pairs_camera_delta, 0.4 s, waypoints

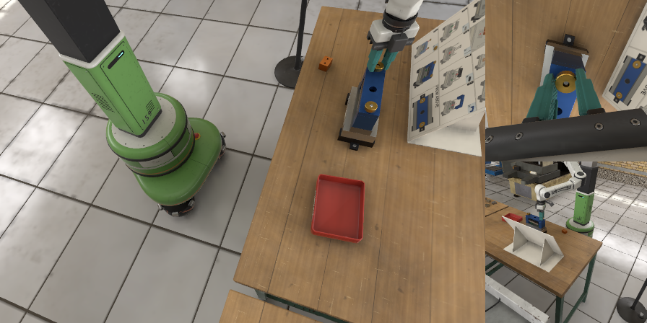R 366 -262 769, 8 48 88, 99 -13 -2, 28. Base. Camera 1561, -8 -48 -87

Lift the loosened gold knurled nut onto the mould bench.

position x=+1 y=+1 z=-2 rotation rx=-5.0 ry=-26.8 rz=-49.9 grip=-28 | base forward=+0 left=+0 turn_left=+0.0
